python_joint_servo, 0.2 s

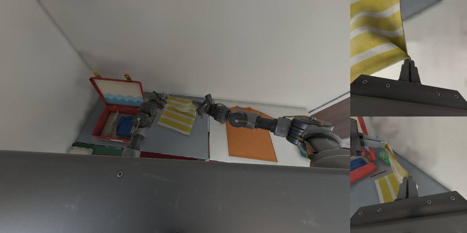R joints 47 39 -90 99 6 -24 47, 570 -101 237, 65 59 -49, 74 -65 20, 3. L joints 7 -5 -8 93 -9 -35 148, 630 108 239, 87 -29 -41, 47 76 45, 3. Torso joints 945. Base. Head 3 61. Camera 116 3 863, 48 3 -88, 5 -100 0
right.servo_j([0.819, 0.685, -1.576, 1.735, 0.103, -0.419, 0.818])
right.gripper.move(0.003)
left.servo_j([0.118, -0.085, -0.142, 1.619, -0.151, -0.609, 2.579])
left.gripper.move(0.003)
torso.move(0.945)
base.move(0.000, 0.000, 0.000)
head.move(0.053, 1.066)

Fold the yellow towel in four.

right.servo_j([0.825, 0.661, -1.577, 1.662, 0.083, -0.393, 0.810])
right.gripper.move(0.000)
left.servo_j([0.162, -0.095, -0.140, 1.526, -0.140, -0.590, 2.566])
left.gripper.move(0.001)
